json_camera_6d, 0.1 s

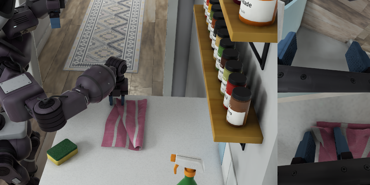R -93 35 1598, -2 80 60, 100 0 3, 37. L -365 -317 1643, -1 81 59, -20 -58 79, 94. Camera 990, 1 -81 -59
{"right": {"position": [-0.093, 0.035, 1.598], "rotation": [-0.027, -0.596, 0.803, 1.000, -0.004, 0.031], "gripper": 0.037}, "left": {"position": [-0.365, -0.317, 1.643], "rotation": [-0.979, 0.113, -0.168, -0.202, -0.581, 0.788], "gripper": 0.094}}

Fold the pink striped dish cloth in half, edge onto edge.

{"right": {"position": [-0.090, 0.037, 1.600], "rotation": [-0.036, -0.591, 0.806, 0.999, -0.004, 0.042], "gripper": 0.028}, "left": {"position": [-0.365, -0.317, 1.643], "rotation": [-0.979, 0.113, -0.167, -0.202, -0.581, 0.788], "gripper": 0.094}}
